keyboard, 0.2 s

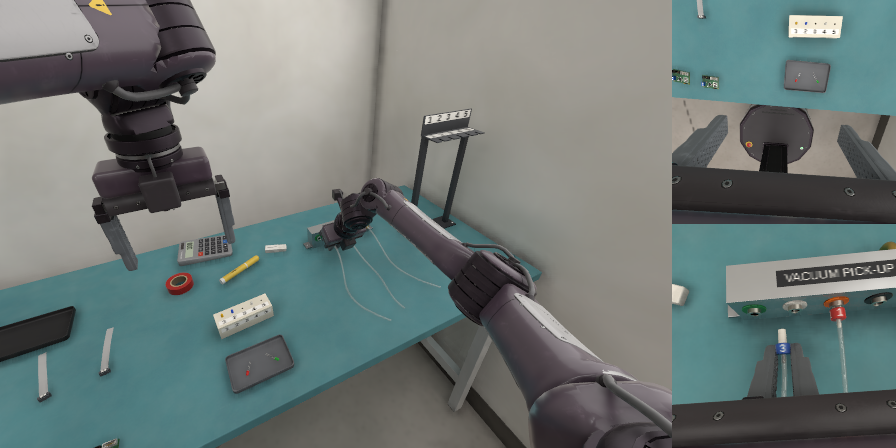R -6 538 695, -25 84 48, 89 0 46, 12. L -204 248 320, 0 100 0, 89 0 46, 110. Camera 1350, 0 56 83, 100 0 0

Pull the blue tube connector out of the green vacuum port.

R> d7 r1 w9 x12
